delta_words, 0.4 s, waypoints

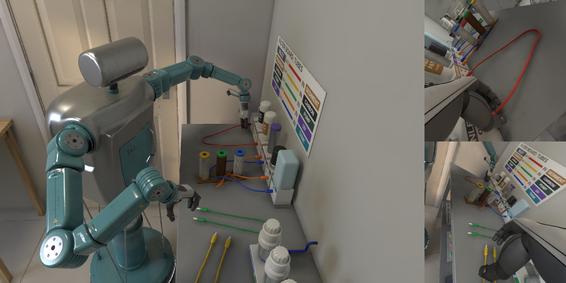R -71 743 652, 0 100 -1, 72 1 69, 58, tips 15 10 124, 21 83 125, 4 83 125. L 203 887 1415, 11 96 25, -5 -25 97, 21, tips 16 -29 124, 21 -65 126, 4 -66 126. Base. Camera 928, 2 58 81, 100 -3 0

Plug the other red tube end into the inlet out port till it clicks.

R right 0 open 1t500500500i500500500m500500500 L down 1 tipaway 0 close 10t499496500i500506500m500505500 B500500500
